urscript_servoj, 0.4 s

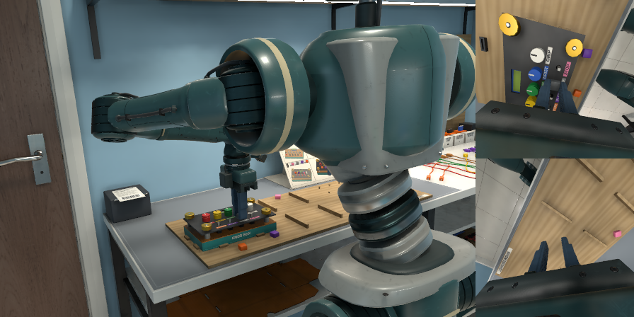R joints 61 60 -70 126 -104 94 106, 356 -230 124, 0 0 -100, 69 73 0, 27. L joints 83 34 -104 118 76 -77 -4, 354 97 72, 0 0 -100, -100 0 0, 17. Torso joints 417. Base. Camera -488 539 448, 86 -45 -24, -48 -88 -6
servoj([1.0665, 1.0475, -1.2143, 2.1978, -1.8163, 1.6438, 1.8518]) # right
rq_move(192) # right
servoj([1.4429, 0.5909, -1.8167, 2.0547, 1.3248, -1.3460, -0.0645]) # left
rq_move(214) # left
set_torso([0.417])
set_base([0.000, 0.000, 0.0000])

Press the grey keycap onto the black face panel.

servoj([1.4422, 0.5911, -1.8171, 2.0548, 1.3231, -1.3452, -0.0640]) # left
rq_move(180) # left
set_base([0.000, 0.000, 0.0001])
